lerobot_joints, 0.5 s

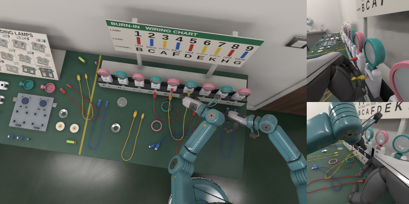R joints 63 12 -56 71 85 -58 9, 520 79 135, -43 50 -75, 74 67 2, 12, tips 18 28 106, 17 66 108, 6 44 74. L joints 50 7 -29 78 -28 -97 116, 657 259 133, 60 7 -79, 1 -100 -7, 1, tips 18 -35 106, 19 -57 109, 6 -45 63. Torso joints 298. Base. Camera 291 398 1357, 24 3 -97, 14 -99 1
{"right_j1.pos": 63.3, "right_j2.pos": 11.8, "right_j3.pos": -55.9, "right_j4.pos": 71.3, "right_j5.pos": 85.0, "right_j6.pos": -57.9, "right_j7.pos": 9.3, "right_grip.pos": 13, "right_thumb_x.pos": 17.6, "right_thumb_y.pos": 27.7, "right_thumb_z.pos": 106.2, "right_index_x.pos": 17.4, "right_index_y.pos": 65.7, "right_index_z.pos": 107.8, "right_middle_x.pos": 5.8, "right_middle_y.pos": 43.8, "right_middle_z.pos": 74.1, "left_j1.pos": 49.9, "left_j2.pos": 6.6, "left_j3.pos": -29.2, "left_j4.pos": 77.8, "left_j5.pos": -28.1, "left_j6.pos": -97.5, "left_j7.pos": 116.2, "left_grip.pos": 1, "left_thumb_x.pos": 17.9, "left_thumb_y.pos": -35.1, "left_thumb_z.pos": 106.1, "left_index_x.pos": 18.8, "left_index_y.pos": -56.9, "left_index_z.pos": 108.6, "left_middle_x.pos": 6.4, "left_middle_y.pos": -44.7, "left_middle_z.pos": 62.6, "t1.pos": 297.9, "forward.pos": 0.0, "left.pos": 0.0, "turn_left.pos": 0.0}

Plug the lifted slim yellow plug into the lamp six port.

{"right_j1.pos": 63.4, "right_j2.pos": 11.8, "right_j3.pos": -55.9, "right_j4.pos": 71.2, "right_j5.pos": 85.0, "right_j6.pos": -57.9, "right_j7.pos": 9.2, "right_grip.pos": 13, "right_thumb_x.pos": 17.1, "right_thumb_y.pos": 27.1, "right_thumb_z.pos": 106.8, "right_index_x.pos": 17.2, "right_index_y.pos": 65.3, "right_index_z.pos": 107.7, "right_middle_x.pos": 5.7, "right_middle_y.pos": 44.0, "right_middle_z.pos": 74.4, "left_j1.pos": 50.7, "left_j2.pos": 6.2, "left_j3.pos": -29.1, "left_j4.pos": 76.1, "left_j5.pos": -28.1, "left_j6.pos": -96.7, "left_j7.pos": 116.3, "left_grip.pos": 0, "left_thumb_x.pos": 20.8, "left_thumb_y.pos": -54.8, "left_thumb_z.pos": 93.8, "left_index_x.pos": 22.4, "left_index_y.pos": -37.9, "left_index_z.pos": 95.1, "left_middle_x.pos": 6.3, "left_middle_y.pos": -44.7, "left_middle_z.pos": 62.5, "t1.pos": 297.9, "forward.pos": -0.1, "left.pos": 0.1, "turn_left.pos": 0.0}
